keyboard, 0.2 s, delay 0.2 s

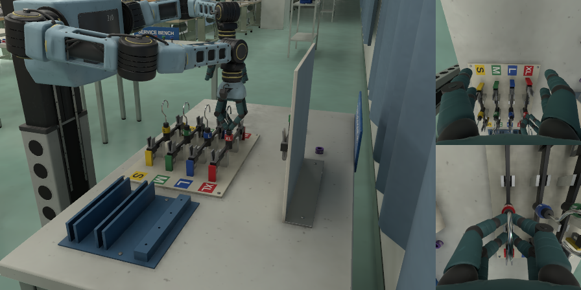R 41 412 1098, 0 100 -4, -95 1 32, 0, tips 19 -7 131, 19 9 131, -19 5 131, -19 -7 131. L 31 327 1345, 0 100 0, 95 0 -31, 112, tips 18 66 131, 19 -66 131, -19 -66 131, -19 66 131. Base. Camera 523, 0 40 92, 100 0 0

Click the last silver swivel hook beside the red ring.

R> f4 x1 index 0 -2 -1 middle 0 -1 -1 ring 0 2 0
